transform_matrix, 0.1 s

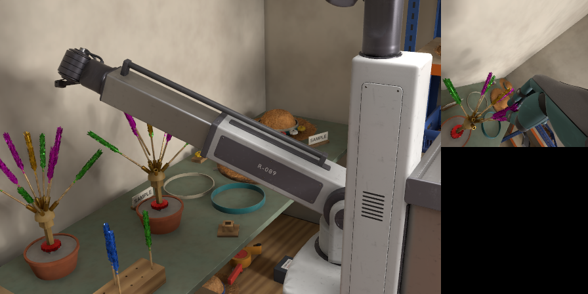R 746 21 1251, -6 -40 -92, 35 -87 35, 7, tips 15 35 122, 24 55 121, 6 59 123, -8 30 74, -17 31 66. Base. Camera -310 1002 1696, 54 -75 -40, -82 -57 -5
matrix: 0.935 0.351 -0.055 0.746 0.302 -0.867 -0.396 0.021 -0.187 0.354 -0.917 1.251; gripper: 0.007; thumb: 0.015 0.035 0.122; index: 0.024 0.055 0.121; middle: 0.006 0.059 0.123; ring: -0.008 0.030 0.074; little: -0.017 0.031 0.066
base: 0.000 0.000 0.000

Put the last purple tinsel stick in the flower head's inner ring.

matrix: 0.935 0.352 -0.054 0.766 0.303 -0.867 -0.396 0.012 -0.186 0.354 -0.917 1.226; gripper: 0.004; thumb: 0.015 0.037 0.122; index: 0.023 0.054 0.121; middle: 0.006 0.057 0.123; ring: -0.008 0.030 0.072; little: -0.017 0.031 0.067
